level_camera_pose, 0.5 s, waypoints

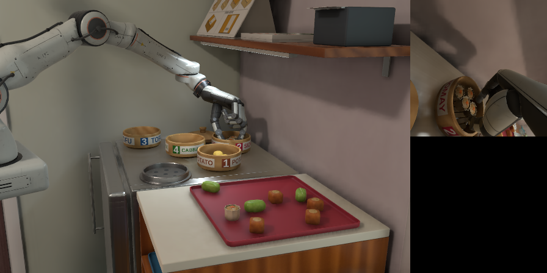R 93 383 1422, 9 89 -44, 99 -14 -7, 22, tips 21 36 177, 22 97 178, 9 62 105, -14 57 94, -30 55 84. Base. Camera 440, 0 26 97, 100 0 0
R523596605509589456599486493022t500500500i500500500m500500500r500500500l500500500 B500500500

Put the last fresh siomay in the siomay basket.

R522585588503593463600495495027t500497500i499503500m500500501
